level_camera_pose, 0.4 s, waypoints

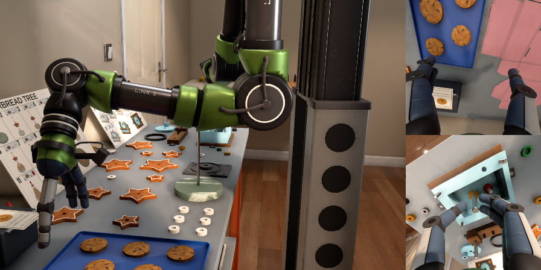R 62 367 1677, -2 100 -5, -49 -5 -87, 21, tips 0 -19 145, 12 18 147, -12 18 146. L -242 319 656, 0 100 0, -8 0 -100, 126, tips 0 75 145, 12 -74 147, -12 -74 147. Base. Camera 1302, 0 25 97, 100 -1 0
R515592669498600495451495413021t500500500i500500500m500500500 L440580414500600500492500400126t500500500i500500500m500500500 B500500500

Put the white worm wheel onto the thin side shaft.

R515583669498600496451496413020t500500501 L439580414500600500492500400126
